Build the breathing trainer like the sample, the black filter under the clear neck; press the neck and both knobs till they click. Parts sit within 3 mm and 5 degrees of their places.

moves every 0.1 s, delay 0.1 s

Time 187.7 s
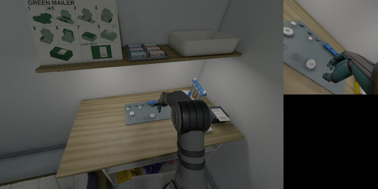C540 R529650391501600491497509600021t513522605i518556606m504556605e533558302

R476525506500494500500
R488521503500496500500
R496516501
R499511500
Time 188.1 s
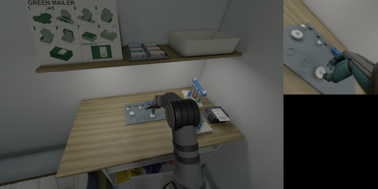C540 R520657393501600491490509599021t513522605i518556606m504556605e530562308

R501508500
hold
R500503500
hold
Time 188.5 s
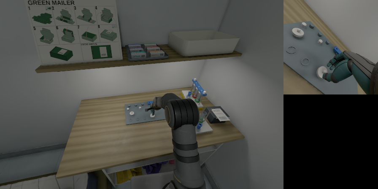C540 R520660393501600491489509599021t513522605i518556606m504556605e530564310

R500501500
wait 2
R500505500
R500510500t500504500i500496500m500497500
R500513500t500506500i500494500m500495500
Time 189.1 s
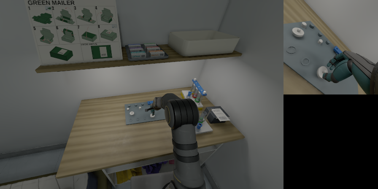C540 R520661393501600491489509599021t513522605i518556606m504556605e530564310

R500512500t500506500i500494500m500495500
R501508500t500506500i500494500m500494500
R501505500t500506500i500494500m500494500
Rt500504500i500494500m500494500
